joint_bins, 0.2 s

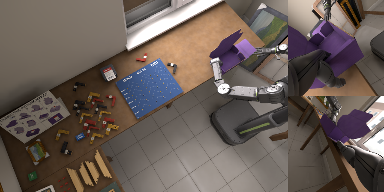R joints -2 56 -31 88 124 -30 -91, 412 -279 755, 21 27 -94, 58 74 34, 23, tips 46 87 62, 22 118 85, 3 128 87, -15 121 82, -33 104 71. L joints 42 33 -61 72 83 -59 -64, 506 138 777, 0 6 -100, -9 99 6, 50, tips 13 -8 104, 18 -70 106, 3 -71 105, -11 -71 102, -23 -73 92. Torso joints 769. Base. Camera 121 1124 2444, 28 -16 -95, -51 -86 -1

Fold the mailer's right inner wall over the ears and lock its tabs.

159 132 115 129 114 98 144 74 128 128 128 128 128 128 128 128 128 128 128 128 128 128 128 128 128 128 129 128 128 128 178 128 128 128 128 128 128 128 128 128 128 128 128 128 128 128 127 128 128 128
